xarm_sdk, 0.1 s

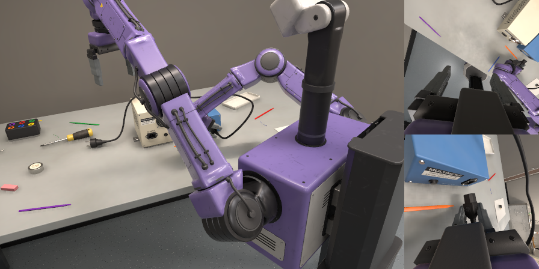R 512 -159 52, 9 -85 -53, -23 -53 81, 28. L 556 188 356, 0 0 -100, 0 -100 0, 94. Base. Camera -250 614 647, 64 -59 -49, -69 -72 -4
right.set_servo_cartesian([512.3, -158.9, 52.2, 122.9, -14.1, -2.8])
right.set_gripper_position(255)
left.set_servo_cartesian([556.3, 188.4, 356.3, -180.0, -0.1, 0.0])
left.set_gripper_position(850)
base.move(0.0, 0.0, 0.0)

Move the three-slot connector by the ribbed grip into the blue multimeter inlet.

right.set_servo_cartesian([510.9, -176.7, 42.6, 118.8, -12.8, -2.0])
right.set_gripper_position(4)
left.set_servo_cartesian([556.3, 188.1, 356.4, -180.0, -0.1, 0.0])
